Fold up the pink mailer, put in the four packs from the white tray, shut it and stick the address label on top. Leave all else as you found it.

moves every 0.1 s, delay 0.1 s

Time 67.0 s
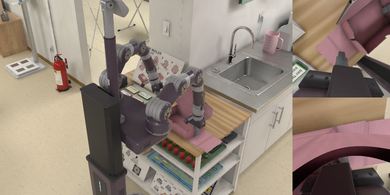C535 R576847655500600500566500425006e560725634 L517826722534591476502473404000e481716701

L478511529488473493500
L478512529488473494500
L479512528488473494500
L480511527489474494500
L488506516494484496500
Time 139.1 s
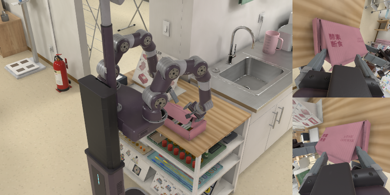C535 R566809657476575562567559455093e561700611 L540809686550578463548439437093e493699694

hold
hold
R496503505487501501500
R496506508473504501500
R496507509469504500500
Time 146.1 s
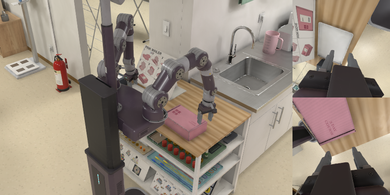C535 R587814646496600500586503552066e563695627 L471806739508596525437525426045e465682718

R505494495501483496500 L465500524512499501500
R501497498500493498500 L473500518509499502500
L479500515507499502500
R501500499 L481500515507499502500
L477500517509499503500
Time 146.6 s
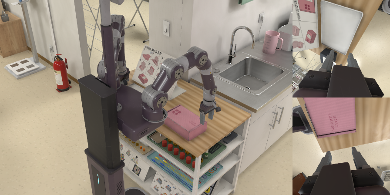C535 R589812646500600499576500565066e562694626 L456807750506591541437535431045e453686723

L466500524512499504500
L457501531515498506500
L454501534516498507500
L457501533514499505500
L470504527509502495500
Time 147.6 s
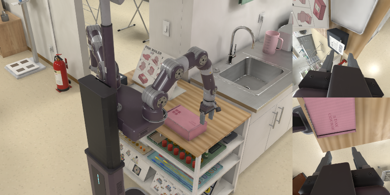C535 R588812646500600499576500565066e562694626 L424813778531570564445568451045e413706726

L482510519501510479500
L482510517501509481500
L488506509500506487500
hold
hold
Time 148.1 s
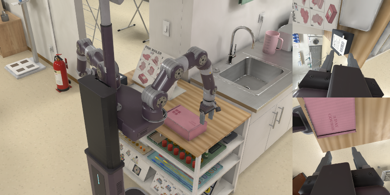C535 R588812646500600499576500565066e562694626 L417818786557558559460582458045e402724724

Le502504498
L500499499
hold
Le501504498
hold
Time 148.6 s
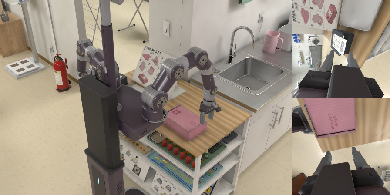C535 R589812646500600499576500565066e562694626 L417818786557558559460582458045e402724724

hold
R501500497
R501499496 L501498498
hold
hold
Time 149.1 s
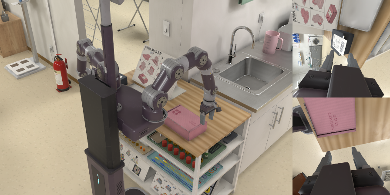C535 R589812645500600499576500565066e563694626 L417818786556558559460582458045e402724724

R500500499 L508507507
L515514515501501500497
L517516516
L515514514500500500500
L513512512
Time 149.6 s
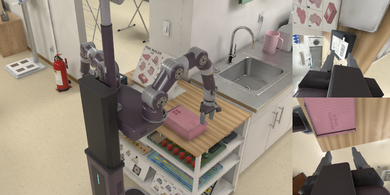C535 R589813645500600499576500565066e563694626 L424824793557557558460582459042e407733727

L512510510
L507506505
L502501501501500500497
L500499499500500500497
L500499498500500500461
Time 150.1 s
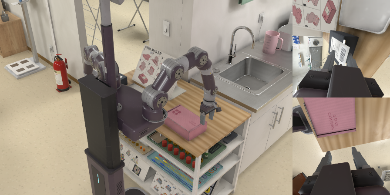C535 R589812645500600499576500565066e563694626 L427828796558557558460582459039e410737728

hold
hold
hold
L500502498
L500491498
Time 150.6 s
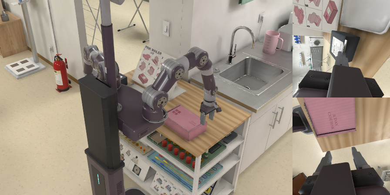C535 R589813645500600499576500565066e563694626 L427826796558556559461583460000e410737728

L500477497
L504465494
L510461490
L518461485
L526464480
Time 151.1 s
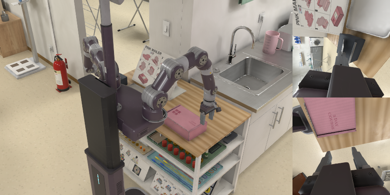C535 R589812645500600499576500565066e563694626 L433808792557557559460582459000e412717728

L533474474
L538485470500502500500
L541492467
L542497466500502499500
L543498466500503499500
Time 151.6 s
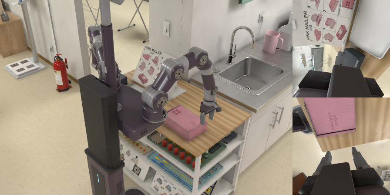C535 R589812645500600499576500565066e563694626 L452803777558557558459582460000e423703729

L542499466
L542499466500502500500
L542499466500502500500
L541499467500502499500
L541499467500502499500
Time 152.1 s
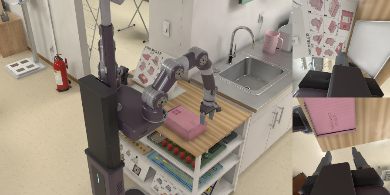C535 R589812645500600499576500565066e563694626 L476803760560557556458582461000e441701730

L541499466500502499500
L541499467500502500500
L541499467500502500500
L541499466500502499500
L541499466500502499500
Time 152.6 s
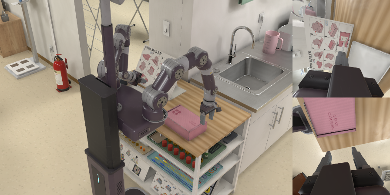C535 R589812645500600499576500565066e563694626 L499803743561557554457582462000e468703726

L541499465
L539499464500502500500
L537500463
L536501461
L535501460500501500500
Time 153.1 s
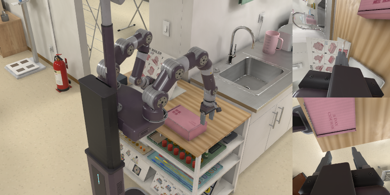C535 R589813645500600499576500565066e563694626 L521803724563557553456582463000e499705706

L533500459
L531501458500501500500
L530502457
L528502455
L527502454
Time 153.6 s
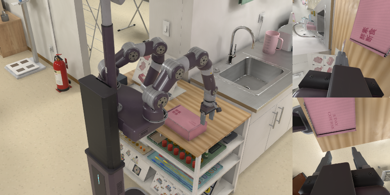C535 R589813645500600499576500565066e563694626 L539804701563557552456582464000e516704673

L526502454500501500500
L525502455
L525502455
L525502455
L523502458
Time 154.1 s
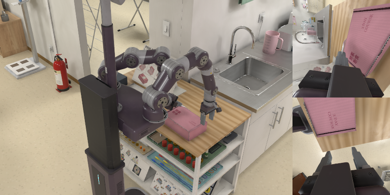C535 R589813645500600500576500565066e563694626 L554806676563557552456582464000e518705644

L514501474
L503500492
L499499500
hold
hold
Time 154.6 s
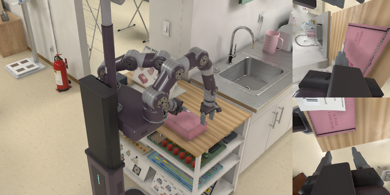C535 R589813645500600499576500565066e563694626 L558806669563557552455582464000e518705639

hold
L498499501
Le505501499
hold
hold
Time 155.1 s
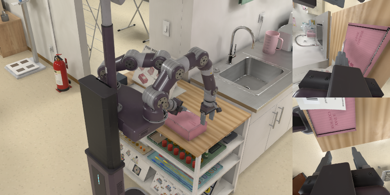C535 R589813645500600500576500565066e563694626 L558806669564557552455582464000e518705639

L497513499
L495526498
L494527497
L493522496
L493519496
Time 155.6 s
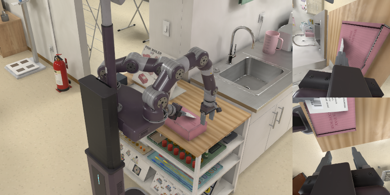C535 R589813645500600500576500565066e563694626 L556818668563557552455582464000e519716637

L494517497
L494516497
L496512498
L497502499
L498491500500500500525
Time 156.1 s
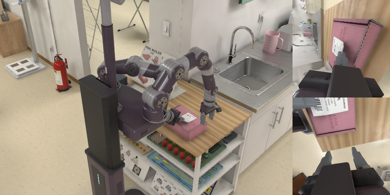C535 R589813645500600500576500565066e563694626 L555824667564557552455582464000e520723635

L498486500
L498485500500500500540
L499485500500500500530
L499486500500500500539
L499488500
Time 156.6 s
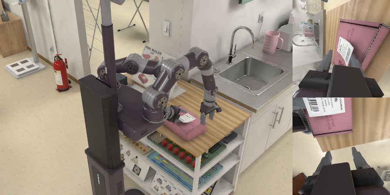C535 R589813645500600500576500565066e563694626 L554816667563558552455582464085e519715635

L498487501
L494478508
R496499503 L487471518
R485503515500501500500 L479479530
R473508528 L473490539500500499504
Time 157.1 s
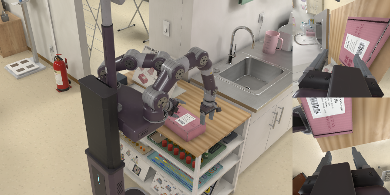C535 R587813647500600500577500564066e561694628 L549806674563558552455582464085e517705642

R468510534 L471496543
R468510536501501499500 L470497544
R468509535 L470497542
R468510533 L470496540
R473513529 L470496541
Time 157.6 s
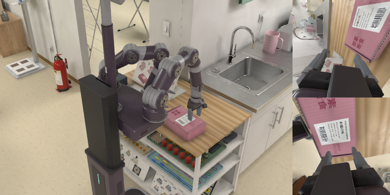C535 R569819666501600500578500563066e550700642 L533805697564558551455582464089e516706671

R478517523501501500500 L470497542501500500504
R487520513 L471497542
R495521505 L471496542500499500505
R499513500 L471496541
R500502499 L473496538
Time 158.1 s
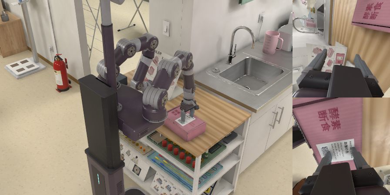C535 R563828673501600501578499562066e547708647 L515803722563557552455582464094e497706706

R499496498 L483497523
R499489498499500501474 L494498508
R500488498 Le500502504
R500492498500500501460
R500499499500500500460
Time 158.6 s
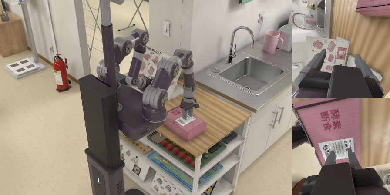C535 R563825673500600500578500562006e547705647 L512802727563557552455582464094e489705713

R500504499500500500500
R499509499
R500512499
R500508499
R499500499
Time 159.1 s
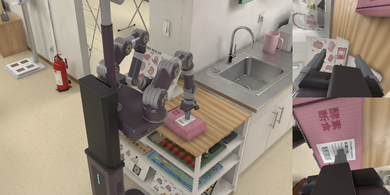C535 R563829673500600500578500563000e547709647 L512802727563557552455582464094e489705713

R499489499
R500476498500500500529
R503468492
R506466485500500500540
R512473476500500500522
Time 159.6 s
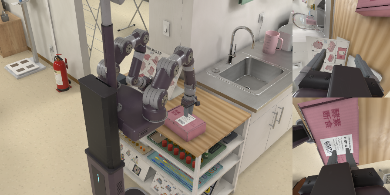C535 R565816670501600500578499563050e547697643 L512803727563557552455582464094e489705713

R517480468500500500523
R519484465
R519485464499500501521
R518485464
R516486467
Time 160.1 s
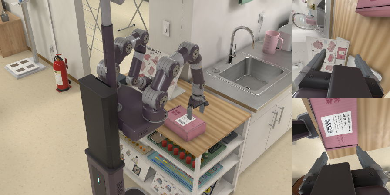C535 R576807650500600501578500563094e553688630 L512803726563557552455582464094e489705713

R510491479
hold
hold
R500499500
hold
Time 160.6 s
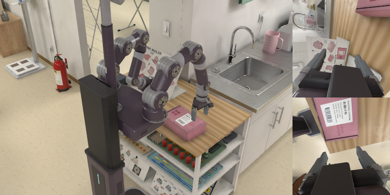C535 R578805647500600500578500563094e555686626 L512803727563558552455582464094e489705713

R499499498
L500499498
L500500498
hold
hold
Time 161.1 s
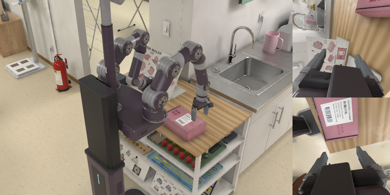C535 R578805646500600500578500563094e555686626 L513803726563558552455582464094e489705713

hold
hold
hold
hold
hold
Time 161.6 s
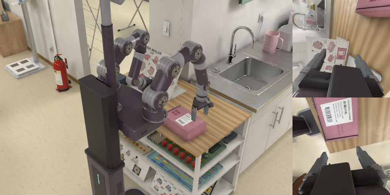C535 R578805647500600500578500563094e555685626 L512803726563558552455582464094e489705713

hold
hold
hold
hold
hold
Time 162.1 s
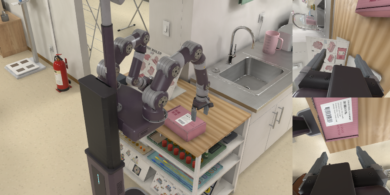C535 R578805647500600500578500563094e555686626 L513803726563558552455582464094e489705713

done
